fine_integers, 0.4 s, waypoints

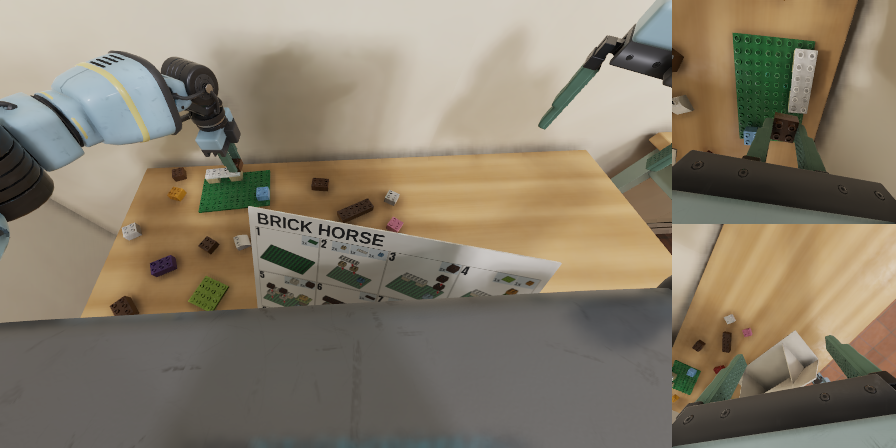R 400 -339 352, 0 0 -100, -65 -76 0, 110. L 646 242 88, 0 -1 -100, 100 -6 0, 31. Base. Head -3 60. Camera 181 -3 550, 50 -3 -87, -5 -100 0
39994,-33949,35181,-29482,10794,-51,11000,64573,24204,8753,22846,21432,-70,3056,0,0,0,-519,10521

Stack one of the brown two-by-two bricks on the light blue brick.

40002,-33959,35162,-29475,10791,-48,11000,65664,18396,5023,21319,22905,6,0,3,-2,0,-517,10518
